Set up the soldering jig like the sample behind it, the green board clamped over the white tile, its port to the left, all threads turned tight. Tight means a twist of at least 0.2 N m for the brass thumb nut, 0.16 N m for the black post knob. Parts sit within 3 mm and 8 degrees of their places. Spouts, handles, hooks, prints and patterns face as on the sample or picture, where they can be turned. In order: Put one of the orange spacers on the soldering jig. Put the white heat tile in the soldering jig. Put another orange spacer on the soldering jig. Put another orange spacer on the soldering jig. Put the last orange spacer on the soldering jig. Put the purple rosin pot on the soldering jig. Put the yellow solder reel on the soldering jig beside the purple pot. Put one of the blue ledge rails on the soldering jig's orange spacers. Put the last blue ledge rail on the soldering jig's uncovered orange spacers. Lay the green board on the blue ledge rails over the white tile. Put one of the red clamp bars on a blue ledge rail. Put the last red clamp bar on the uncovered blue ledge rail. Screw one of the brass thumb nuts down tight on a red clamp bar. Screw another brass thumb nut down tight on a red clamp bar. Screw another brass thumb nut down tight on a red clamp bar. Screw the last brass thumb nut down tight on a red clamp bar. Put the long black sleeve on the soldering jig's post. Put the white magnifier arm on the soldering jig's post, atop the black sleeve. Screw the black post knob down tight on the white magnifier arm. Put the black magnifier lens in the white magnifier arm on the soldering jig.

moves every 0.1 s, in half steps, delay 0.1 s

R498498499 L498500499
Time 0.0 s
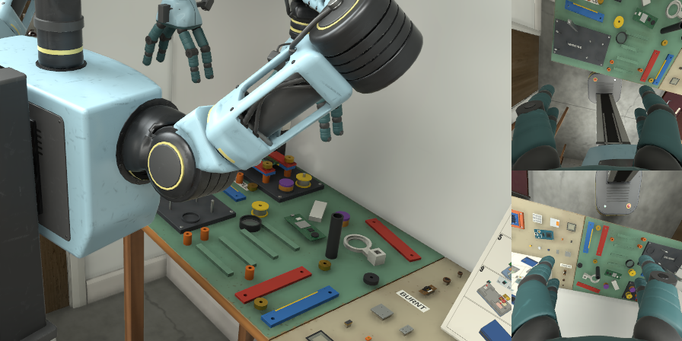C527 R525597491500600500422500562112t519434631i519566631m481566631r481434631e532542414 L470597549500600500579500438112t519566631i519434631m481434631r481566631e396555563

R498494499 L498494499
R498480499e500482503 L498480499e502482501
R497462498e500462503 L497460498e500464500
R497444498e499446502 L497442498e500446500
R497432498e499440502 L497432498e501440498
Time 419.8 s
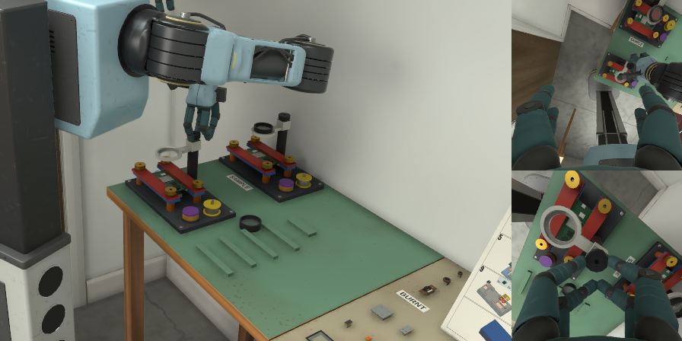C527 R480652592500600500539500592025t519480630i519521631m481507626r481494626e531589535 L442581612500600500586500449112t519566631i519434631m481434631r481566631e367539616

R481498482500660500500t500511497i500483494m500498500r500501500
R477500487500660500500t500510497i500484495m500499500r500500501
R475500490500660500500t500509498i500486496m500501501r500499501
R474500497500660500500t500508498i500488497m500502501r500497501
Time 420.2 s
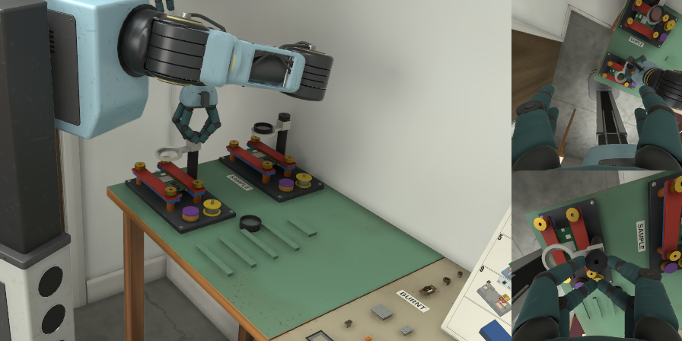C527 R477652589500600500595500530025t519479631i519521631m481507627r481493627e530592534 L442581612500600500586500449112t519566631i519434631m481434631r481566631e367539616

R475500503500660500500t500507498i500489497m500504501r500497501
R475500509500658500500t500506498i500491497m500505501r500496501
R480500512500658500500t500504499i500492498m500505502r500495502
R482500516500658500500r500496501
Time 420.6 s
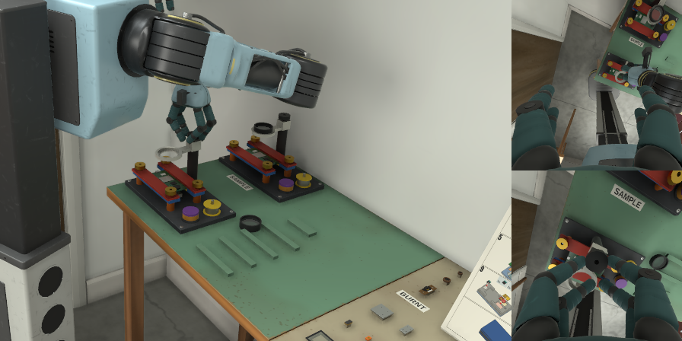C527 R473652590500600500585500447026t518479631i519521631m481511628r481490628e528596536 L442581612500600500586500449112t519566631i519434631m481434631r481566631e367539616

R487500520500660500500t500507499i500487497m500499500r500501500
R491500521500660500500t500508498i500486496m500496499r500504499
R497500523500660500500
R503500522501658498500t500506498i500489496m500499499r500501499
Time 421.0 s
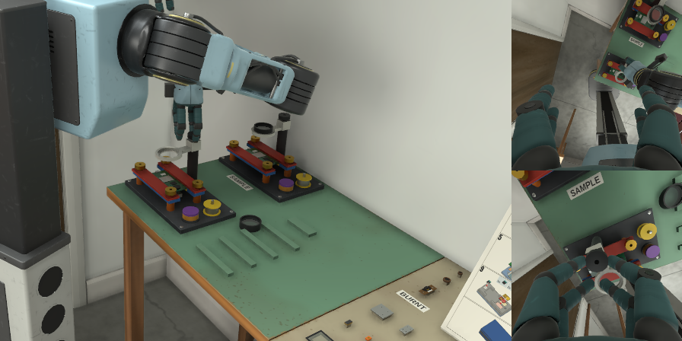C527 R471652593500600500514500401026t518479631i519521632m481511629r481490629e524600538 L442581612500600500586500449112t519566631i519434631m481434631r481566631e367539616

R508500522501658498500t500505499i500491498m500503501r500497501
R512500520501658498500t500504499i500493498m500505501r500495501e480532500
R518500516500660500500t500503499i500494498m500506501r500494501
R521500512500660500500m500504501r500496501
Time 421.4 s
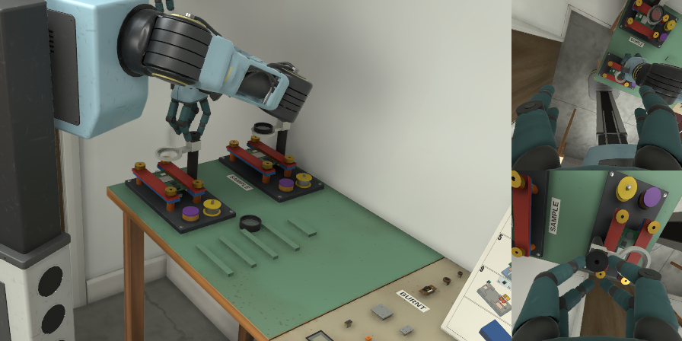C527 R473652597500600500434500425027t518479631i519522632m481513629r481488629e521604539 L442581612500600500586500449112t519566631i519434631m481434631r481566631e367539616

R522500507500660500500t501504499i500491498m500501501r500499501
R524500501501658498500t501507498i499486496m500495499r500505499
R524500496501654498500t501511497i499481494m500489496r500511496
R521500493501638498500i499482494
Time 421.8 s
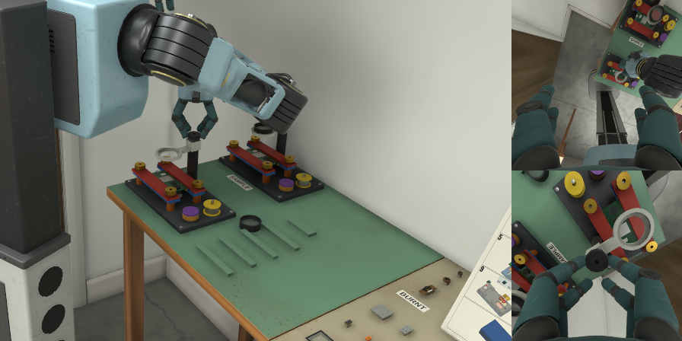C527 R476652599500600499400500502026t519479631i519521631m481513629r481487629e519609537 L442581612500600500586500449112t519566631i519434631m481434631r481566631e367539616

R517500491500616500500t500509497i499485495m500496498r500504498
R511500493500578500500t500507498i499488496m500503501r500497501
Rt500505498i499491497m500506502r500494502
Rt500504499i499492498m500507502r500493502
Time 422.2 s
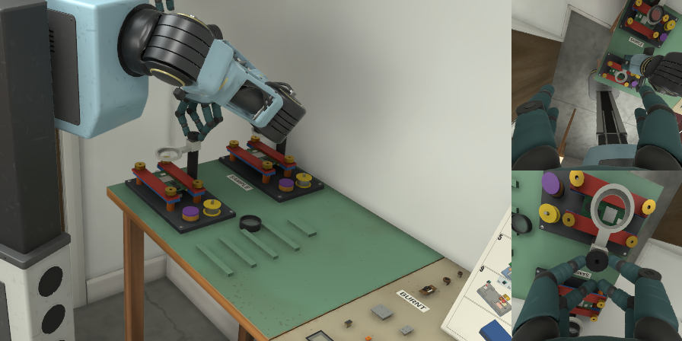C527 R479652598500600499419500558026t519480631i519521631m481509627r481492627e519613534 L442581612500600500586500449112t519566631i519434631m481434631r481566631e367539616

Rt500504499i499493498m500506502
Rt500506498i499489497m500500501r500499500
Rt500510497i499484495m500494498r500506498
Rt500508498i500486496
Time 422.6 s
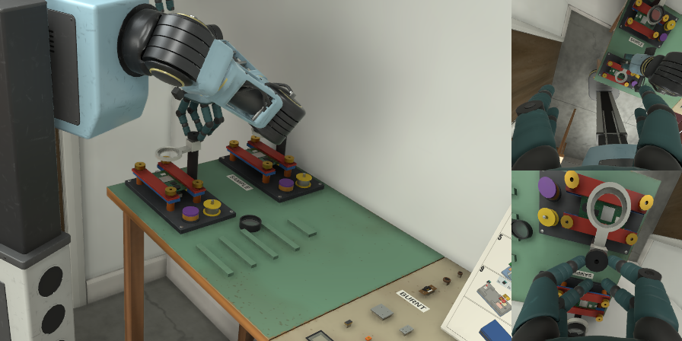C527 R479652598500600499421500561026t519479631i519521631m481514629r481487629e518613534 L442581612500600500586500449112t519566631i519434631m481434631r481566631e367539616

Rt500503500i500496499m500499500r500501500
Rt500498500i500502500m500505501r500495501
Rt500496500i500504500m500509502r500492502
R500500497500494500500t500495500i500506500m500509501r500491501
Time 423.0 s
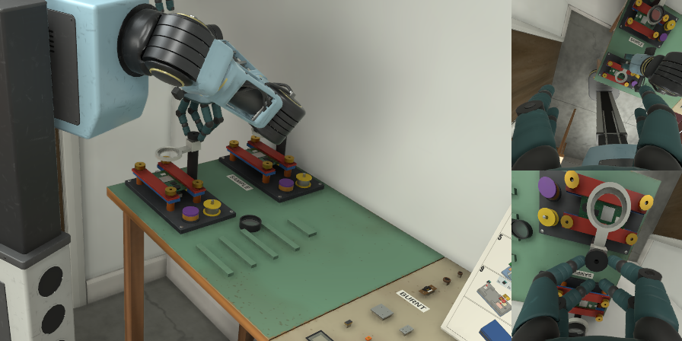C527 R479652598500600499421500561029t519478631i519522631m481512629r481489628e518613534 L442581612500600500586500449112t519566631i519434631m481434631r481566631e367539616

R496500499500470500500t500494500i500506500m500511502r500488502
R490498500500440500500t500497500i500503500m500510502r500489502
R484498498502402501500
R481498492502372501500m500505501r500495501
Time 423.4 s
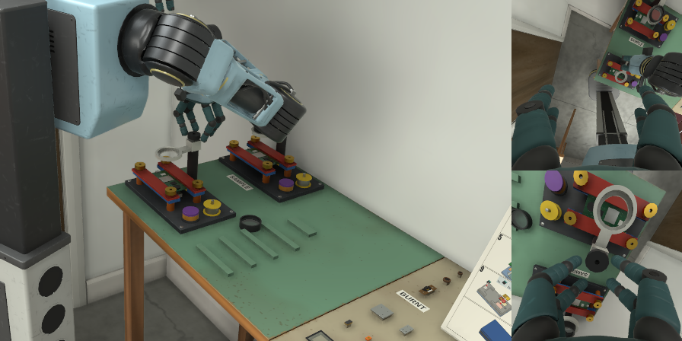C527 R478652598500600499411500546039t519472631i519527631m481523631r481477630e519612535 L442581612500600500586500449112t519566631i519434631m481434631r481566631e367539616

R481498488500354500500
R484500485500346500500r500498500
R487500484500344500500
R490500487500342500500
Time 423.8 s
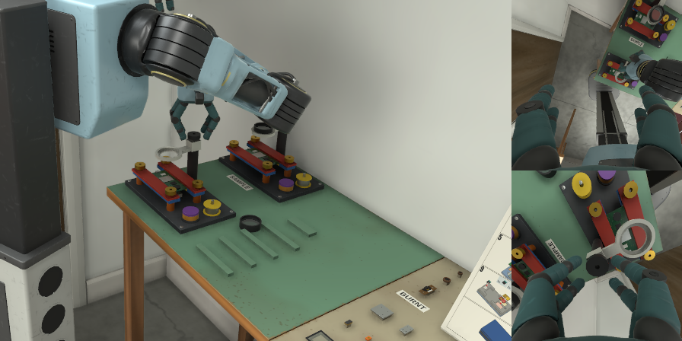C527 R475652596500600500405500470039t519472631i519527631m481526631r481474631e521608536 L442581612500600500586500449112t519566631i519434631m481434631r481566631e367539616

R491498488500342500500
R494498488500342500500
R496498486500342500500
R498498486500342500500
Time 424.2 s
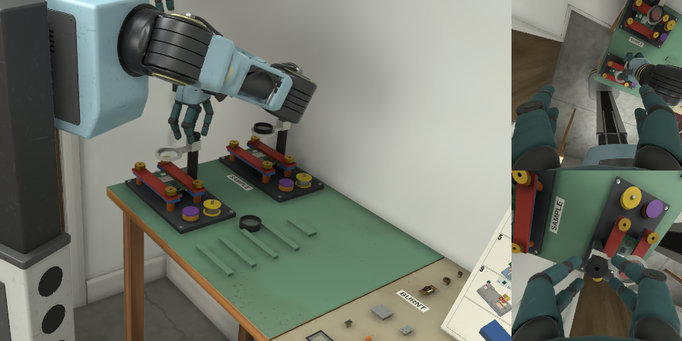C527 R474653595500600500461500408039t519472631i519527631m481526631r481473631e523603537 L442581612500600500586500449112t519566631i519434631m481434631r481566631e367539616

R500500487500340500500
R503498487500340500500
R504498488500342500500
R506498489500342500500
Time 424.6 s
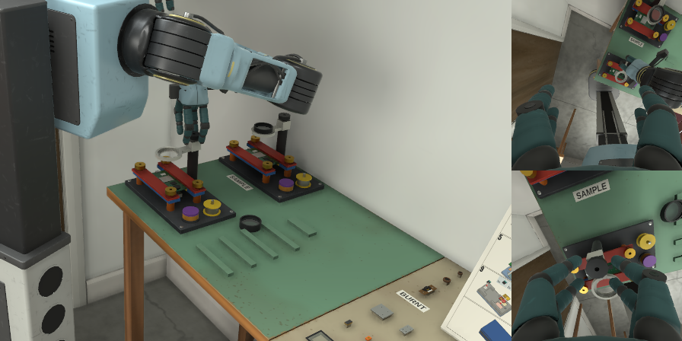C527 R474652593500600500545500411039t519472631i519527631m481526631r481473631e526599537 L442581612500600500586500449112t519566631i519434631m481434631r481566631e367539616

R509500492500342500500
R511500493500342500500
R511500496500342500500
R510498497500342500500
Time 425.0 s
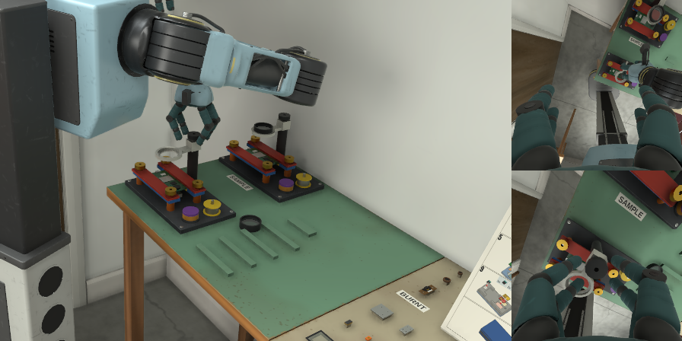C527 R476653592500600500597500476039t519472631i519527631m481526631r481473631e528595536 L442581612500600500586500449112t519566631i519434631m481434631r481566631e367539616

R510498500500340500500
R509498502500340500500
R513498503500342500500
R515498504500342500500
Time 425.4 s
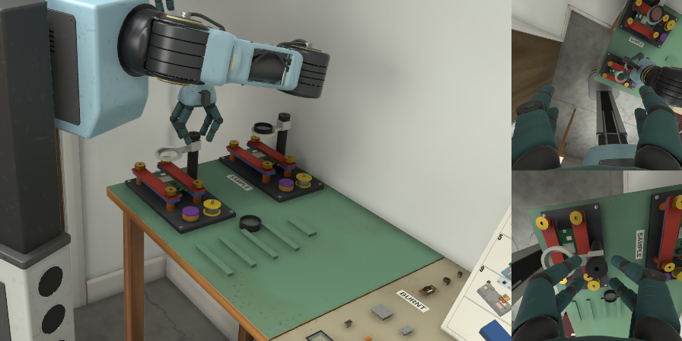C527 R477652592500600500581500559039t519472631i519527631m481526631r481473631e529591536 L442581612500600500586500449112t519566631i519434631m481434631r481566631e367539616

R517500508500342500500
R517500511500344500500t500505500i500494500m500494500r500504500
R512500514500360500500
R507498513500384500500t500505500i500494500r500505500
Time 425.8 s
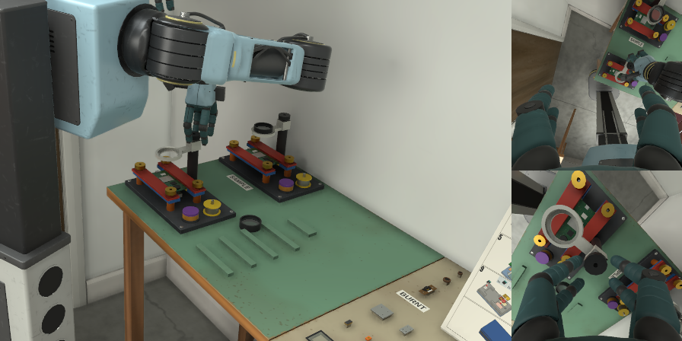C527 R480653594500600500509500600035t519474631i519525631m481524631r481474631e530588536 L442581612500600500586500449112t519566631i519434631m481434631r481566631e367539616

R503498510500424500500t500505500i500495500m500496500r500504500
Rt500501500r500504501
Rt500504499i500492498m500493498r500505499
R500500497501500498500t500512495i500480492m500482493r500517494
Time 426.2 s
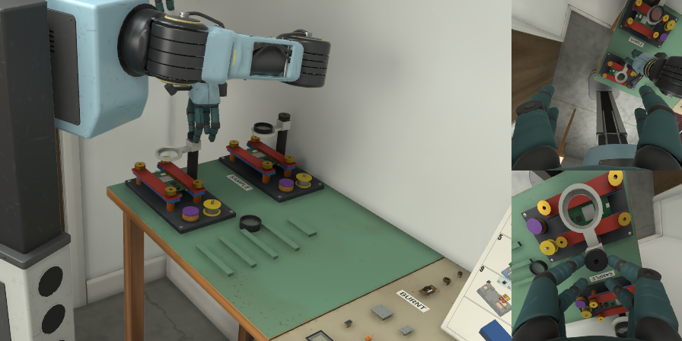C527 R481652596500600500468500595028t519477631i519522632m481520631r481479631e529587537 L442581612500600500586500449112t519566631i519434631m481434631r481566631e367539616

R501500493501528498500t500519492i500471486m500473487r500526488
R500498487500560500500t500517493i500473487m500479489r500521490
R499498482500598500500t500517494i500474489m500489495r500511495
R497498478500628500500t500515496i500477491m500494498r500506498
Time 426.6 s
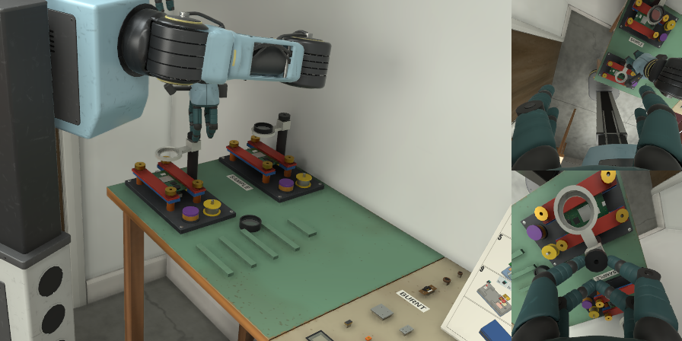C527 R481653595500600500484500599024t519479630i519520631m481504625r481493626e530587537 L442581612500600500586500449112t519566631i519434631m481434631r481566631e367539616

R494498475500646500500t500513496i500479492m500496499r500504498
R489498476500656500500t500512497i500480493m500497499r500503499
R483498479500658500500t500510497i500483494m500499500r500501500
R479498481500658500500t500509498i500485495m500501501r500499501
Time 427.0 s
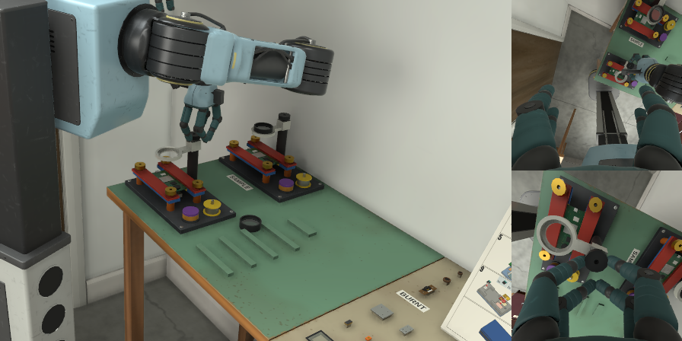C527 R480653591500600500558500581025t519479631i519520631m481505626r481492627e531589535 L442581612500600500586500449112t519566631i519434631m481434631r481566631e367539616

R477500487500658500500t500508498i500488496m500503501r500497501
R473500492500660500500t500506499i500489497m500504502r500496502
R474500497500660500500i500491498m500505502r500495502
R473500502500660500500t500505499i500492498m500505502r500495502
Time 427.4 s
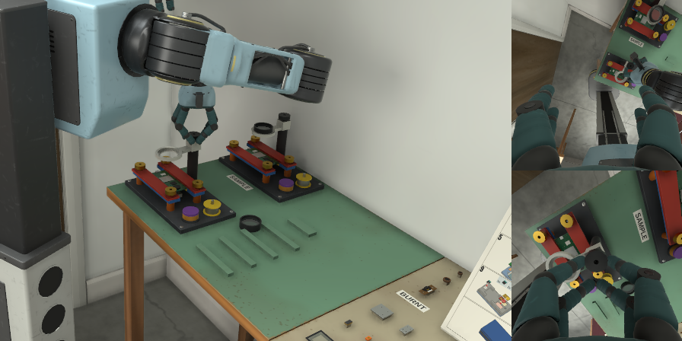C527 R477653589500600499600500508026t519479631i519521631m481508628r481489628e530593535 L442581612500600500586500449112t519566631i519434631m481434631r481566631e367539616

R475500509500660500500m500504501r500496501
R479500514501660498500t500503499i500493498m500504501r500496501
R482500516501658498500
R487500520501658498500t500504499i500492498m500501500r500499500
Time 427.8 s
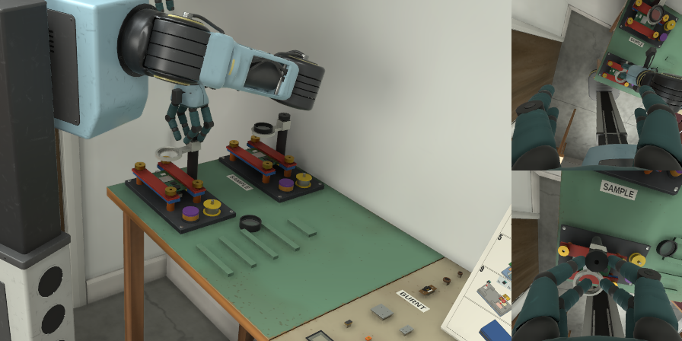C527 R473653591500600500571500429027t518479631i519521632m481512629r481485630e527597536 L442581612500600500586500449112t519566631i519434631m481434631r481566631e367539616

R491500524500658500500t500507499i500488497m500497499r500503499
R497500523500660500500t500508498i500485496m500494498r500506498
R503500522502660501500i500485495m500494498r500506498
R508500522501660498500t500506498i500487496m500498499r500503499
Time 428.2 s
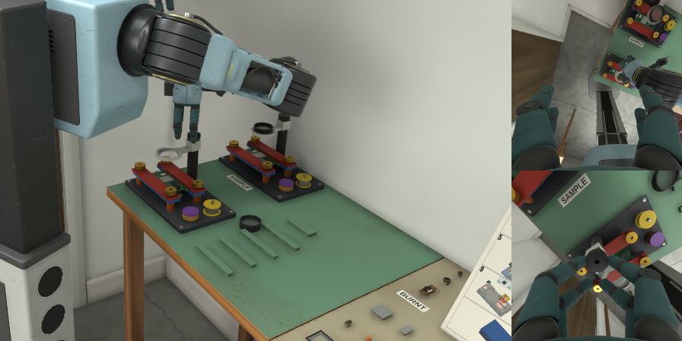C527 R471653594500600499492499400026t518480631i519521632m481510629r481487629e523601538 L442581612500600500586500449112t519566631i519434631m481434631r481566631e367539616

R512500520501658498500t501505499i499490497m500502501r500498501
R518500516500658500500t501503499i499492497m500505502r500495501
R521500512500658500500i499493498m500505502r500494502
R522500507500658500500t500502499i499494498m500505501r500495501e487534487
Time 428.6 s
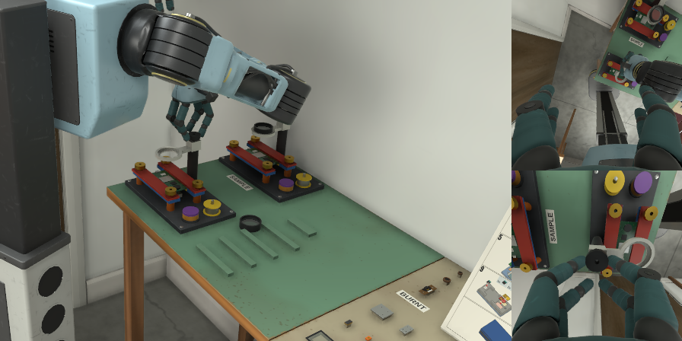C527 R473653598500600499419500442026t519479631i519521632m481511629r481486629e521605539 L442581612500600500586500449112t519566631i519434631m481434631r481566631e367539616

R524500501501658498500t500503499i499493498m500502500
R525500497501656498500t500505499i499489497m500498499r500502499
R522500492501640498500t500508498i499485495m500493498r500507498
R517500491500616500500t500512497i499480493m500488496r500512496
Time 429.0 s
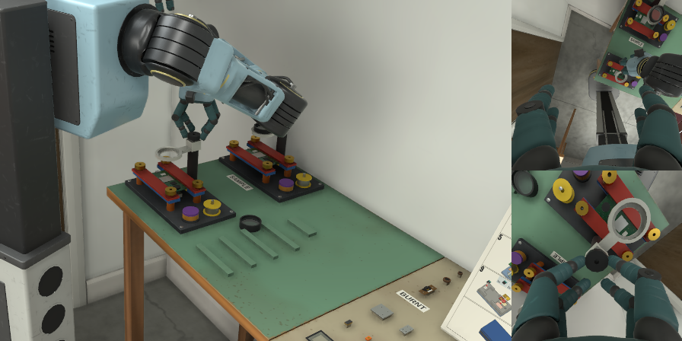C527 R477653598500600500403500523026t519479631i519521632m481513629r481484630e519610536 L442581612500600500586500449112t519566631i519434631m481434631r481566631e367539616

R511500493500578500500t500511496i499481493m500491496
Rt500509497i499484494m500496498r500504498
Rt500506498i499487496m500503501r500497501
Rt500505499i499490497m500506502r500494502
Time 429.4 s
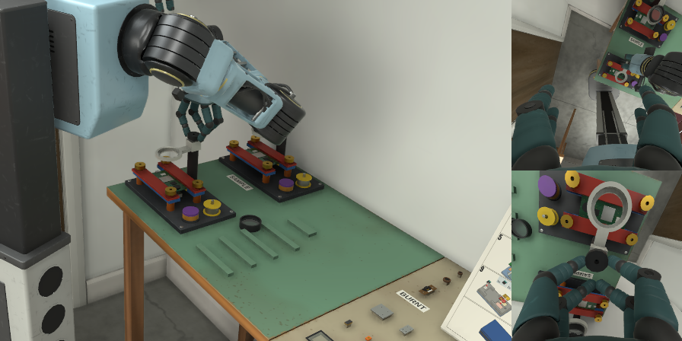C527 R479653598500600500421500561025t519479631i519521631m481506627r481492627e518613534 L442581612500600500586500449112t519566631i519434631m481434631r481566631e367539616

Rt500504499i499491497m500506502r500494502
Ri499491498
Ri499493498m500501500r500499500
Rt500502500i500497500m500499500r500501500
Rt500499500i500501500
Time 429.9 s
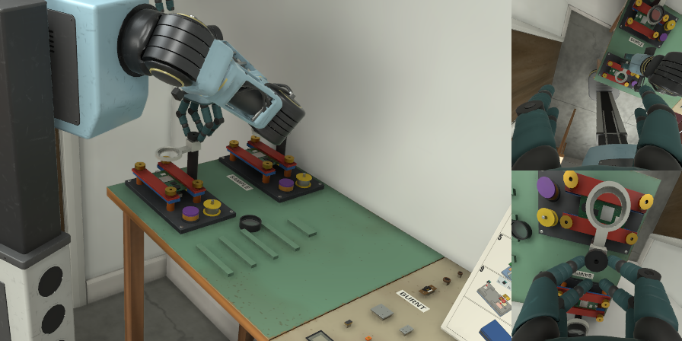C527 R479653598500600500422500562028t519478631i519522632m481510628r481487629e518613534 L442581612500600500586500449112t519566631i519434631m481434631r481566631e367539616

Rt500497500i500503500m500501500r500499500
R498498499500494500500t500495500i500505500m500504500r500496500
R496498499500470500500t500493499i500507499m500513501r500489501
R490494500500440500500t500497500i500504500m500514502r500489502
R485488496500404500500m500512502r500491502
R481482492500376500500r500494501e519460515
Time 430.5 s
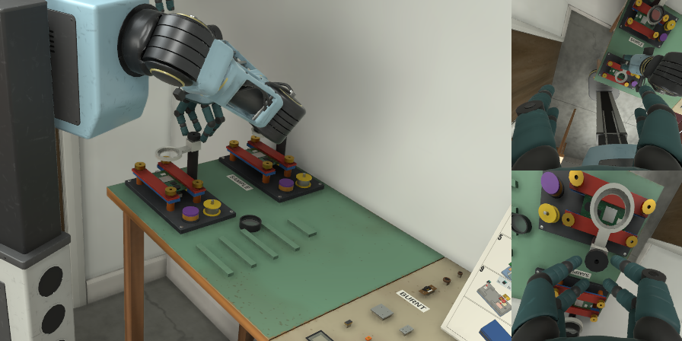C527 R478653598500600499414500552040t519472631i519527631m481519629r481479630e519612535 L442581612500600500586500449112t519566631i519434631m481434631r481566631e367539616

R481478488500358500500i500499500m500504501e526448515
R484478485500350500500t500505500i500494500m500497501r500505500
R488484486500346500500r500505500
R490490487500346500500t500505500i500494499
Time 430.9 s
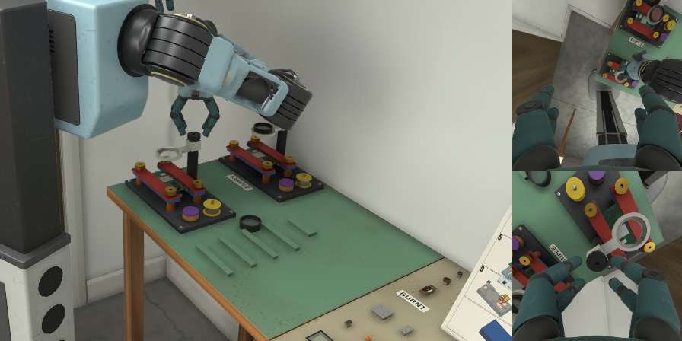C527 R476650597501600500401500483037t519473631i519527632m481525631r481474631e522606537 L442581612500600500586500449112t519566631i519434631m481434631r481566631e367539616

R491496488500346500500t500505500i500495499m500495500r500504500
R493498487499346502500t500508498i500487496m500488496r500511497
R496498486500346500500t500503500i500497500m500497500r500502500
R497498488500344500500t500509497i500487496m500487496r500513496
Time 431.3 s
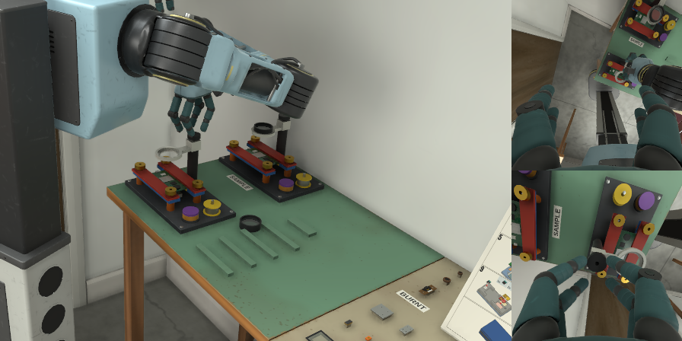C527 R474649595500600500447500415023t519481631i519519630m481519631r481481631e524601538 L442581612500600500586500449112t519566631i519434631m481434631r481566631e367539616

R500498487500344500500t500498501i500504502m500503502r500497502
R501500488500344500500m500504501r500496501
R504500488500346500500
R506500489500346500500r500496501
